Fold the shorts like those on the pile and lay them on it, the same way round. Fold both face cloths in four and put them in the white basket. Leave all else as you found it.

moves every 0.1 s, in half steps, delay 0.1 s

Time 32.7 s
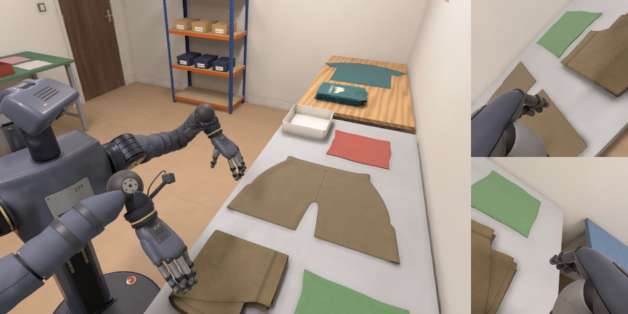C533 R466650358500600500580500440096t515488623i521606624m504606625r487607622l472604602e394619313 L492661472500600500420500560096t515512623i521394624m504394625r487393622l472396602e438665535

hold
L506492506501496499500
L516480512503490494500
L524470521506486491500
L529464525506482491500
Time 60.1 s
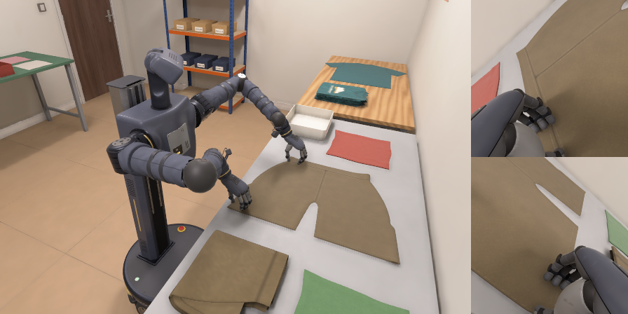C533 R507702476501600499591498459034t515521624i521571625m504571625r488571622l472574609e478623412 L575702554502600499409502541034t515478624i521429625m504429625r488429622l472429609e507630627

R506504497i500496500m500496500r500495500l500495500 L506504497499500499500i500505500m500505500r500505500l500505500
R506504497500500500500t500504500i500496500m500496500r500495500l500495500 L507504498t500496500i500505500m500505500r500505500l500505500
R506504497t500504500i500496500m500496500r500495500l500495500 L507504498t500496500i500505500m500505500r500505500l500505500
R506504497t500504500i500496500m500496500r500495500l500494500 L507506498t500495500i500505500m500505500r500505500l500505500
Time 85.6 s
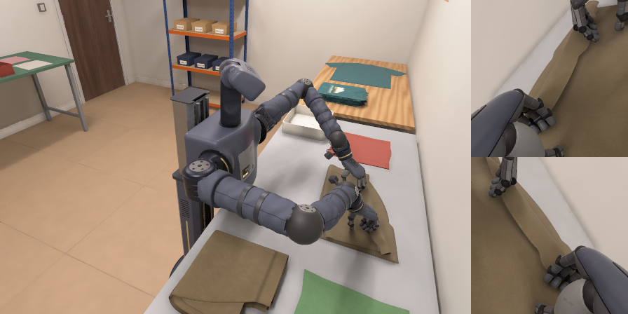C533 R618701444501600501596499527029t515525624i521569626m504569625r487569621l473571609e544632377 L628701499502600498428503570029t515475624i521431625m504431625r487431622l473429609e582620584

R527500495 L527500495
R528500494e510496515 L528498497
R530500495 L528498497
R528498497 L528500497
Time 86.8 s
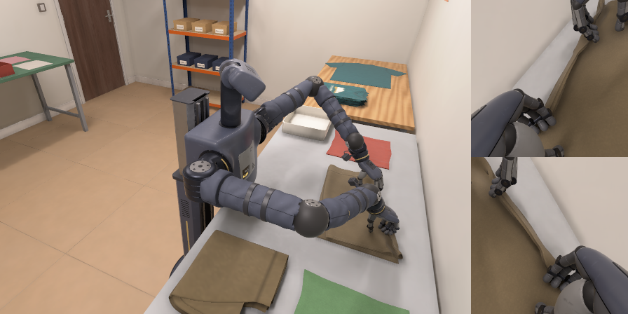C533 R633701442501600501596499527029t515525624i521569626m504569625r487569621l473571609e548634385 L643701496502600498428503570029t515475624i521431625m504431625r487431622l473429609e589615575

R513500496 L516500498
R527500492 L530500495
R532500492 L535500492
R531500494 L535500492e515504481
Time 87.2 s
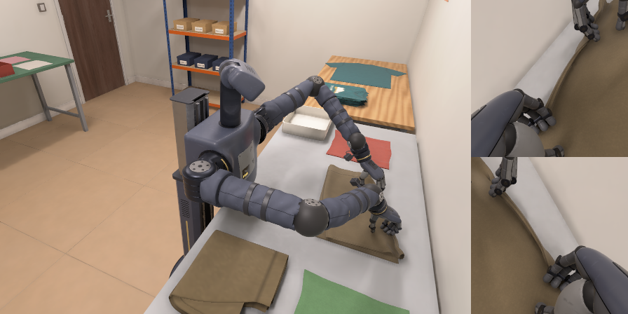C533 R636701441501600501596499527029t515525624i521569626m504569625r487569621l473571609e550636387 L647701496502600498428503570029t515475624i521431625m504431625r487431622l473429609e591613571

R531500494 L535498495e514506483
R531500494m500500501 L535500495
R531500494 L535500492
R531502494r500501501 L534500494
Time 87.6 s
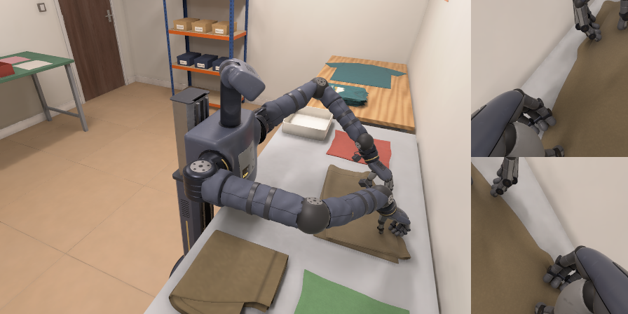C533 R643701440501600501596499527029t515525624i521569626m504568625r487569621l473571609e552639392 L655701495502600498428503570029t515475624i521431625m504431625r487431622l473429609e595615567

R531502494 L535498495e514504480
R531498494e509522528 L535500495
R531498491e508530530 L535498492
R528498491499498499500e509528531 L535496495500498500500
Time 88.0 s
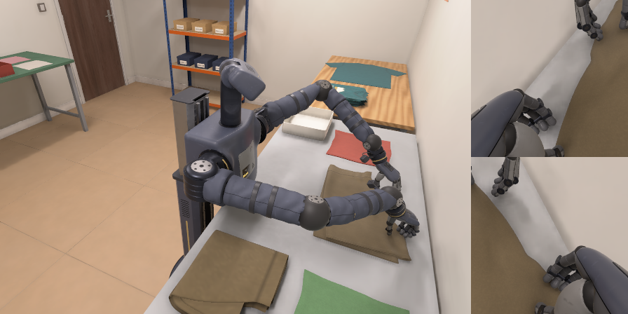C533 R650701438501600501596499527029t515525624i521569626m504569626r487570622l473571609e554643399 L663701493502600498428503570029t515475624i521431625m504431625r487431622l473429609e598617563

R521480495500496500500 L531478497501490501500
R510460498499492501500 L521460498503482503500
R490450499499490501500 L500450503504480501500
R476452499500488500500 L480452509501482501500
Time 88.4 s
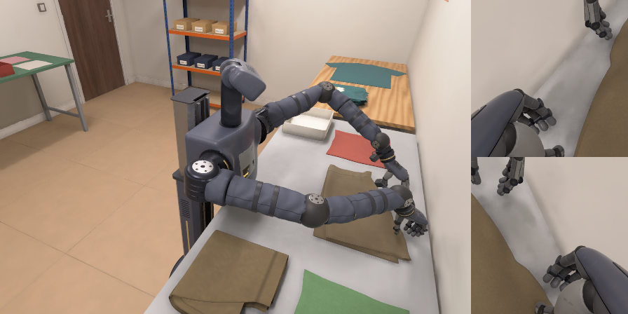C533 R653695437500600500595500531029t515525624i521569626m504569626r487570622l473571609e555642401 L668696493500600499422501563029t515475624i521431625m504431625r487431622l473429609e598612560

R472452500500488500500 L473452513500484500500
R472454503500488500500 L472454515500484500500
R472454503500488500500 L472454515500486500500
R473458502500488500500 L473458513500486500500
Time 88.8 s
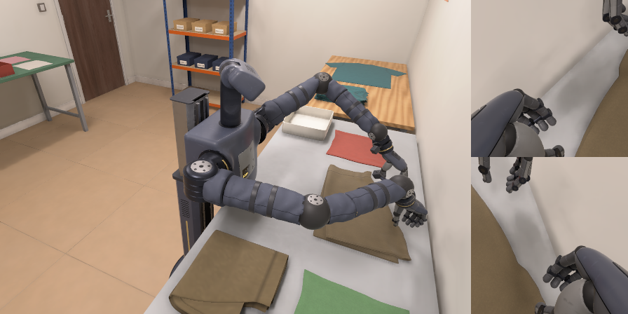C533 R647685438500600500592500540029t515525624i521569626m504569626r487570622l473571609e553638393 L663685496500600500415501553029t515475624i521431625m504431625r487431622l473429609e592604564

R483472500 L485474507
L494492503
R501500501 L500500500501500501500
hold
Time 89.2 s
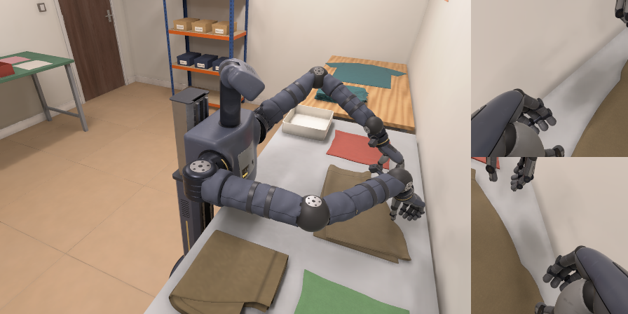C533 R644681438501600500590499543029t515525624i521569626m504569626r487570622l473571609e552636391 L660681497501600500413501549029t515475624i521431625m504431625r487431622l473429609e590601565

hold
hold
hold
L500500497
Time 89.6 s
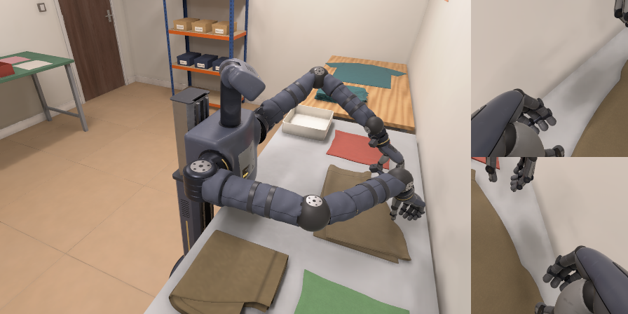C533 R645680438501600500590500544029t515525624i521569626m504569626r487570622l473571609e552636391 L660681497500600500413500549029t515475624i521431625m504431625r487431622l473429609e590601565

hold
R497500500 L499498499
hold
hold
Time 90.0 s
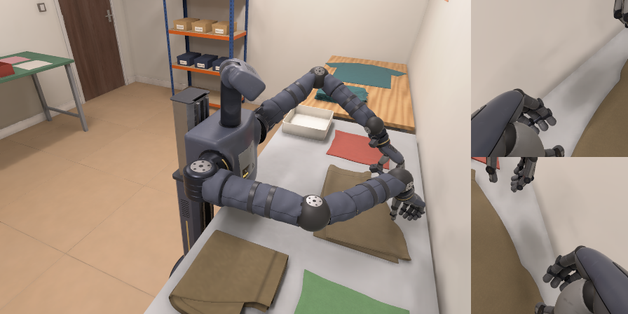C533 R644681438500600500590500544029t515525624i521569626m504569626r487570622l473571609e552636391 L660681497500600500413500549029t515475624i521431625m504431625r487431622l473429609e590601565

R469508501500506500500e484486468 L473494508
R438516501500512500500e469486443 L445488514e469484532
R422518500500514500500e464490437 L431482517e462484539
R421518501501512501500 L431482517
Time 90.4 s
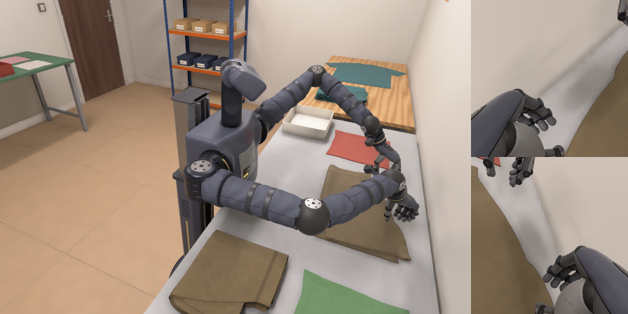C533 R636683438501600500592499538029t515525624i521569626m504569626r487570622l473571609e546634381 L652679499500600500413500549029t515475624i521431625m504431625r487431622l473429609e584599571

R424520501500512503500 L434488517
R428522503499514501500 L437490517
R428520503500514500500 L437486517
R426520501501514501500e473498468 L434484517
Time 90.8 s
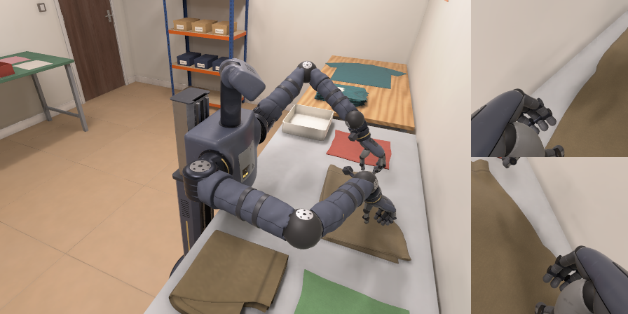C533 R620687439501600500596499529029t515525624i521569626m504569626r487570622l473571609e539634372 L638676502501600500413501549029t515475624i521431625m504431625r487431622l473429609e576600581

R436528502501512501500e480500478 L434484517
R449536504500508500500e484514482 L435486515
R453540505499506499500e487524485 L437488517
R456538505501506499500e488520486 L437486517
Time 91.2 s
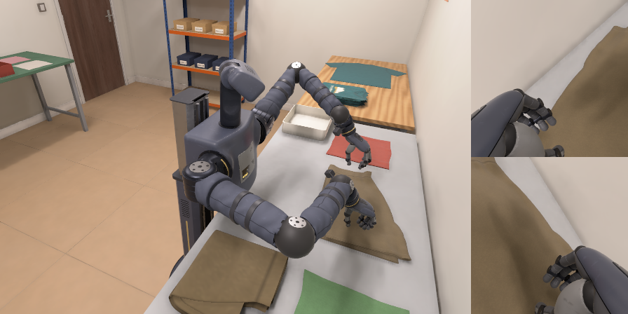C533 R607694439501600500598499521029t515525624i521569626m504569626r487570622l473571609e535636367 L624672506501600500413501549029t515475624i521431625m504431625r487431622l473429609e568605590

R472530503e493516493 L434486517e458518532
R489518500e497512497 L434486517e454508528
R496514499 L435486518e449496523
R497512500 L444486515
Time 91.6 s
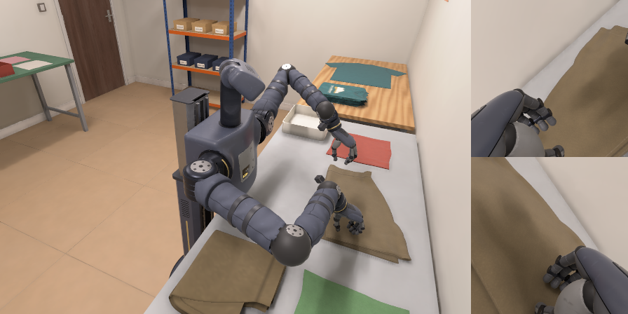C533 R601700440502600501598498519029t515525624i521569626m504569626r487570622l473571609e534639366 L610670509501600499413501549029t515475624i521431625m504431625r487431622l473429609e557608597

R497510500 L468490510
R497510500
R499508501
hold
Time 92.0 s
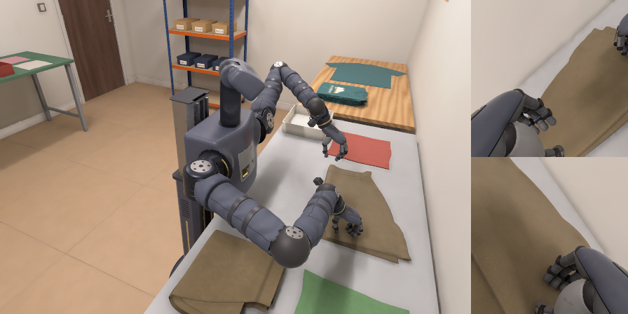C533 R601702440502600501598498519029t515525624i521569626m504569626r487570622l473571609e534640366 L604668511501600500413501549029t515475624i521431625m504431625r487431622l473429609e553606598

hold
Ri501499500 L497500500
Rm500500499
L500500500
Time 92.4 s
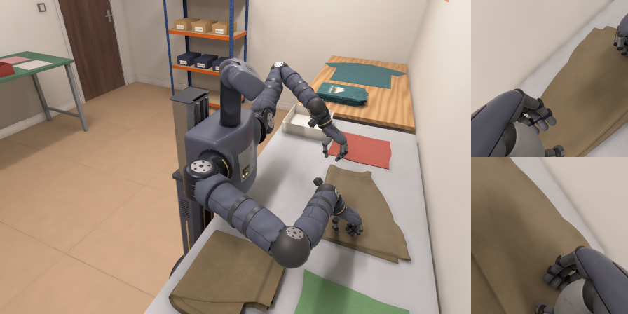C533 R601702440502600501598498519029t515525624i521569626m504569626r487570622l473571609e534640366 L604668511500600500413500549029t515475624i521431625m504431625r487431622l473429609e553606598

R494504500
R490504502500502500500t500500501
R489502503
R487502502499502501500m500499500
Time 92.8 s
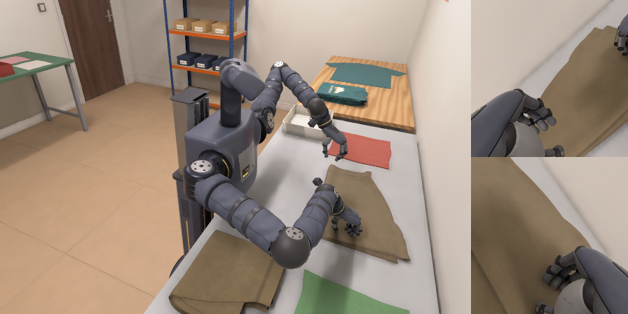C533 R600702440502600501598498518027t515526624i521569626m504569625r487570622l473571609e534640366 L604668511500600500413500549029t515475624i521431625m504431625r487431622l473429609e553606598

R487504502t500498500i499500499
R489504503t500497500
R492504503500500500500
Rt501496501m500500501
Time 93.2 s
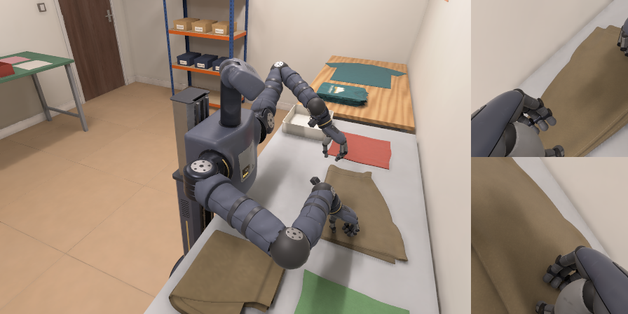C533 R598702441502600500598498518027t515527624i521569625m504568625r487570622l473571609e534641366 L604668511500600500413500549029t515475624i521431625m504431625r487431622l473429609e553606598

hold
hold
Rt501496500m500501500
R499498499i500499501 L503502489500502500500
R501488496500502500500t501495500 L514506466500508500500
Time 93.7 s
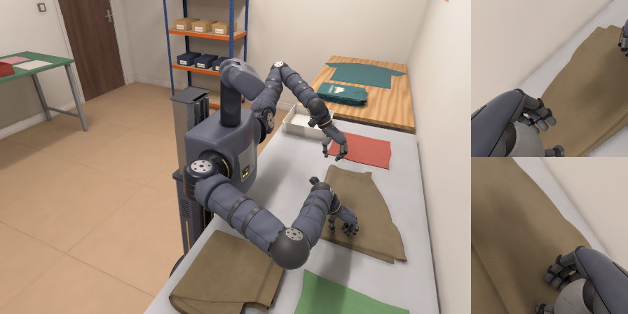C533 R597701441502600500598498517029t515525624i521569625m504569625r487570622l473571609e534640366 L604668510500600500413500549029t515475624i521431625m504431625r487431622l473429609e555606597

R503478494501502499500 L525510449500512500500e563490466
R506472494500502497500t499500500 L533512440500514500500e560458447
R508472489500504497500t499502500 L529512433500518500500
R526480473501508496500t499503500i500501500 L510518426499524499500
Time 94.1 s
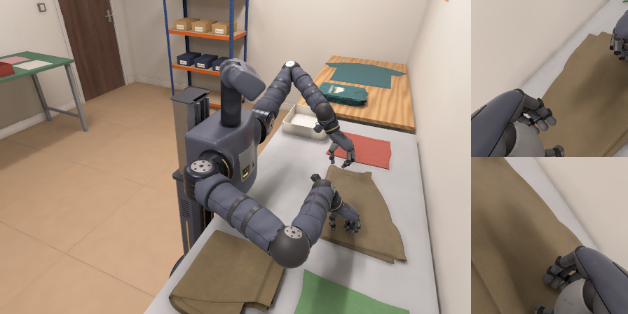C533 R599696439503600500599497515031t515523624i521568626m504569625r487570622l473571609e533638365 L610671498500600501419499558029t515475624i521431625m504431625r487431622l473429609e568600587

R546490458501512496500t500502500 L493524424499530499500
R553494451500514497500e499496496 L486528425499532499500
R553494451500516494500e501494499 L486528425499534499500
R552494452500516494500 L485528424497534500500
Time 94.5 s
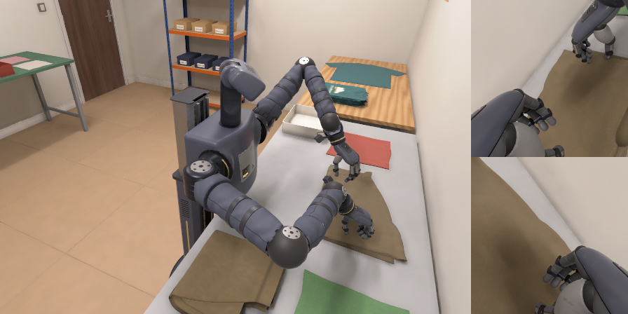C533 R610694429507600500600493505029t515525624i521569626m504569625r487570622l473571609e532637364 L608677482500600501434500576029t515475624i521431625m504431625r487431622l473429609e579593572

R550494451500516494500 L485528424499532501500
R553494451500514494500 L483528425500532500500e547502429
R552496452500514494500 L482528427499532499500e549524441
R546502461499512496500 L482526438497524500500e543534455
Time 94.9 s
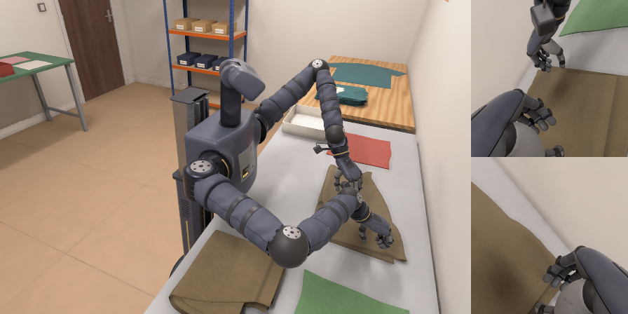C533 R621693419510599499599490494029t515525624i521569626m504569625r487570622l473571609e533638365 L604683465500600501454499589029t515475624i521431625m504431625r487431622l473429609e590594556

R543508470499510496500 L479524449497516500500e535528458
R542510474500508497500 L478524454496512499500
R541510472500508497500 L477526452499512499500
R541510472499508496500 L478526454499512499500
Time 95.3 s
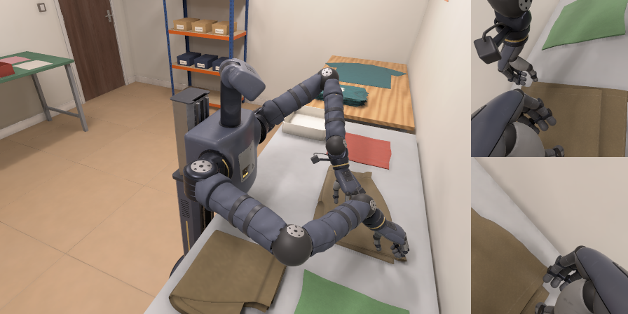C533 R630695412512599498598488487029t515525624i521569626m504569625r487570622l473571609e536640368 L599688455500600500464500593029t515475624i521431625m504431625r487431622l473429609e597599546

R538510475499506496500 L478524454497510500500
R522504485500504497500e509500508 L477524455497510500500
L478522459499510499500e521532461
R499498499 L487512476e518526481
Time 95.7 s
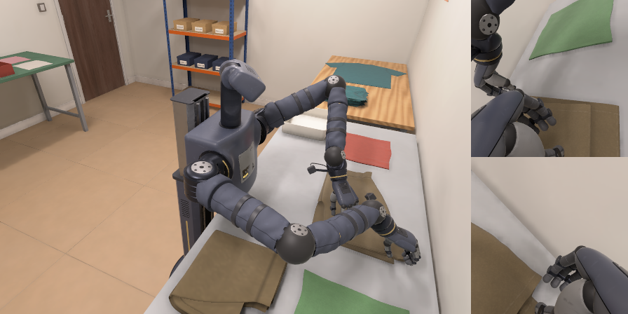C533 R636697409513599498598486484029t515525624i521569626m504569625r487570622l473571609e538640370 L595694445501600499472501596029t515475624i521431625m504431625r487431622l473429609e601604536

hold
L501502501
hold
hold
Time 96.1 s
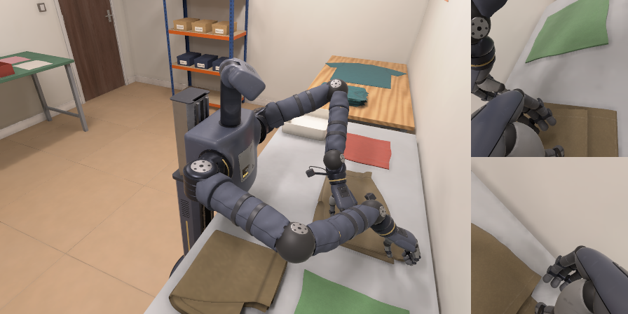C533 R635697409514599498598486484029t515525624i521569626m504569625r487570622l473571609e537640370 L594694444501600498472502596029t515475624i521431625m504431625r487431622l473429609e602605536

L499500499500502500500
L499500501
hold
hold
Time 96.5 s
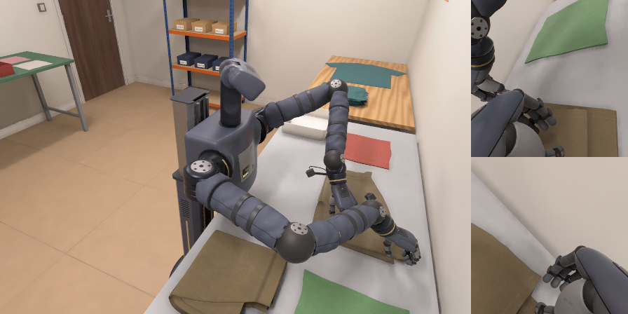C533 R635697409514599498598486484029t515525624i521569626m504569625r487570622l473571609e537640370 L594694444501600498473502596029t515475624i521431625m504431625r487431622l473429609e602605536

L500500500
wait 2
R500504500500502497500 L500506500
R500508500499506496500 L500512500
R499512499497510494500 L500516500
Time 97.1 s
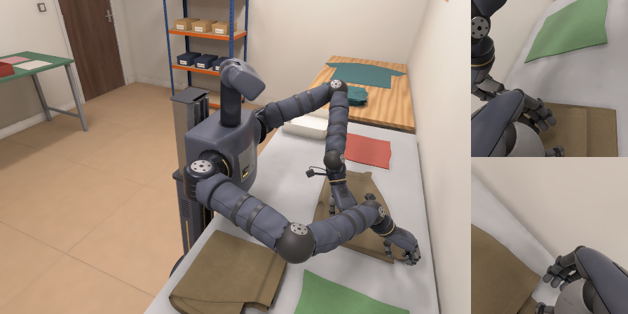C533 R635697409515599497597485482029t515525624i521569626m504569625r487570622l473571609e537641370 L594696444501600498473502596029t515475624i521431625m504431625r487431622l473429609e602606536

R499512499498510493500 L500518500
R497514497498510493500 L500518500
R497514497498512493500 L500518500
R499514499498512493500 L500514500
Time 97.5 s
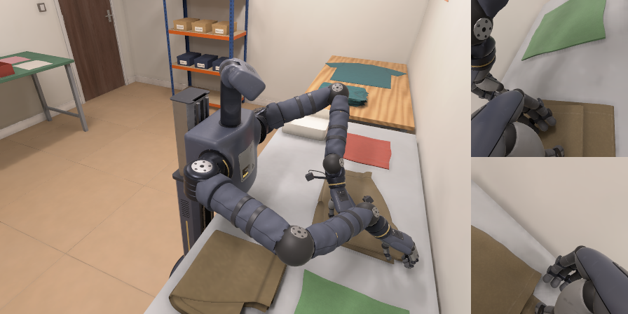C533 R635700408520598494594479475029t515525624i521569626m504569625r487570622l473571609e537644370 L594700444501600498473502596029t515475624i521431625m504431625r487431622l473429609e604610535

R500512500498510493500 L500508500
R499510499499506496500 L500504500
L500506500
R500508497500502500500 L501506499
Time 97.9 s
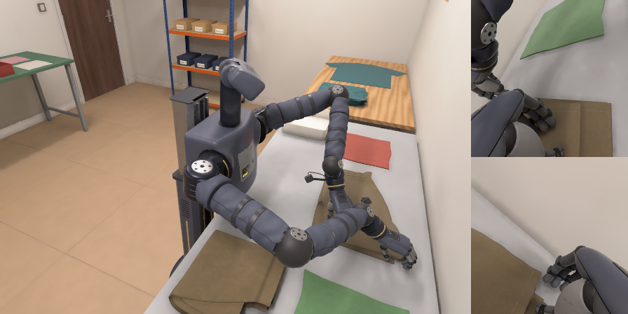C533 R635701408523597493592476470028t515526624i521569626m504569625r487570622l473571609e538645370 L594701444501600498473502596029t515475624i521431625m504431625r487431622l473429609e604611535

L501506499
L497504500
Rt500498501 L493502502
L492502503500502500500
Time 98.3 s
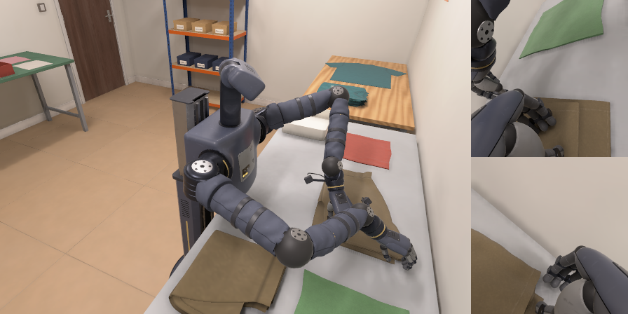C533 R635701408523597493592476470028t515526624i521569626m504569625r487570622l473571609e538645370 L594702444501600498473502596029t515475624i521431625m504431625r487431622l473429609e605612535

L490502502
L490502502500504500500
Rt501497501 L490502502
L492502503501502501500
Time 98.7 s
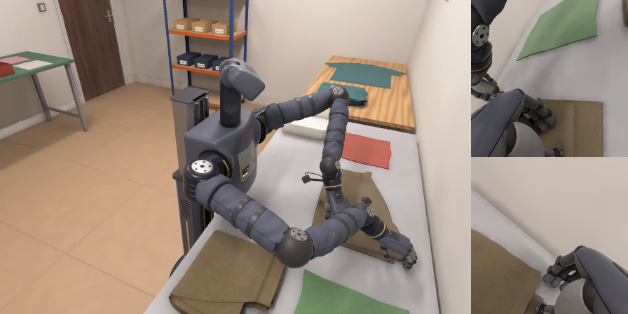C533 R635701408523597493592476469028t515526625i521569626m504569625r487570622l473571609e538645370 L591702445501600498475502597029t514475624i521431625m504431625r487431622l473429609e605612535

Rt501497500 L490502502500502503500
L493500502
Rt501496500
Lt502501500
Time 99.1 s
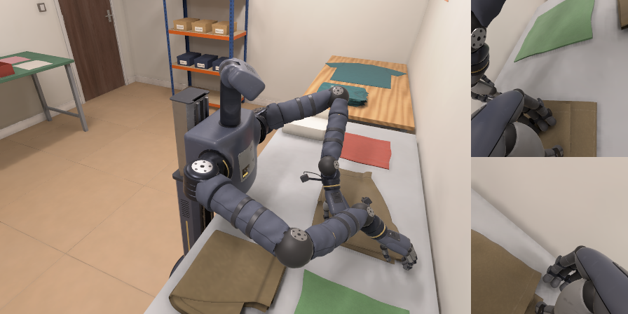C533 R635701408523597493592476469029t515525624i521569626m504569625r487570622l473571609e538645370 L590702445500600498476502597029t515475624i521431625m504431625r487431622l473429609e605612535

L500502500t502501501
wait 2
L500504500
Rt500496501 Lt502502500
L500504500e499496496
L497506500500502500500
L494504500
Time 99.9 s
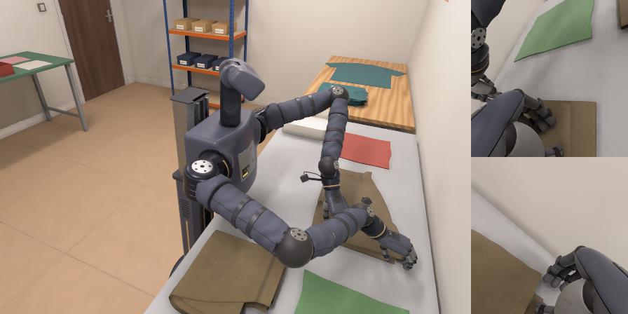C533 R635701408523597493592476470029t515525624i521569626m504569625r487570622l473571609e538646370 L590702445500600498476502597028t514474624i521431625m504431625r487431622l473429609e604612535

L490504502500502500500
L489504503500502500500
L489504503500502500500t503502500
L490504502500502500500
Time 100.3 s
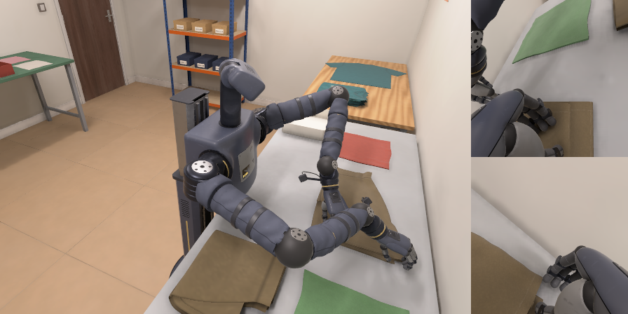C533 R635701408523597493592476470029t515525624i521569626m504569625r487570622l473571609e538646370 L588702445501600498478502597028t514474624i521431625m504431625r487431622l473429609e604612535

L490504502500502500500
L490504502501504501500t503503501
L492504503
hold
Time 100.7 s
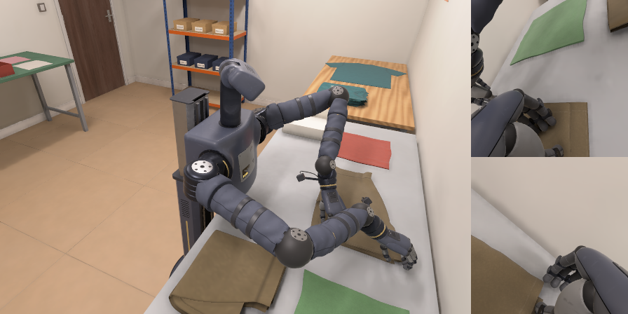C533 R635701408523597493592476469029t515525624i521569626m504569625r487570622l473571609e538646370 L586702446501600498480502598029t515475624i521431625m504431625r487431622l473429609e604611535

hold
Lt503503501m500501501
Rt500495501 L496504501
L492504503
L489504506
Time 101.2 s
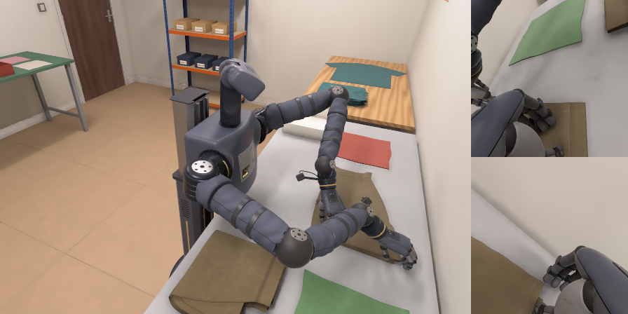C533 R635701408523597493592476469029t515525624i521569626m504569625r487570622l473571609e538646370 L586702446501600498480502598028t515475625i521431625m504432626r487431622l473429609e604612535

L489504506
L490504504
Rt500496501 L490504504500502500500m500500499
L489504506
